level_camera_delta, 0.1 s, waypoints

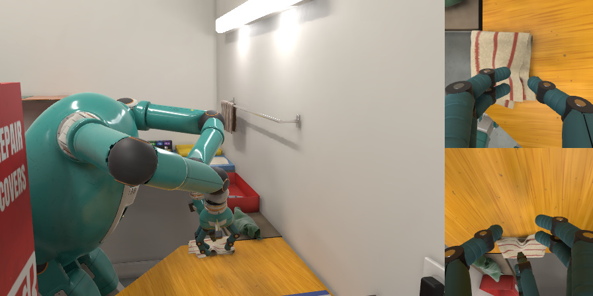R -15 490 1130, 2 92 39, -99 8 -13, 40, tips 0 -29 146, 12 28 147, -12 28 146. L -34 501 1263, 22 93 28, 21 23 -95, 21, tips 0 20 145, 12 -18 147, -12 -18 146. Base. Camera 1276, 0 18 98, 100 0 0

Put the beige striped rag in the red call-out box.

R500500500499499500499t500500500i500500500m500500500 L498492505493500499501t500500500i500500500m500500500 B500500500
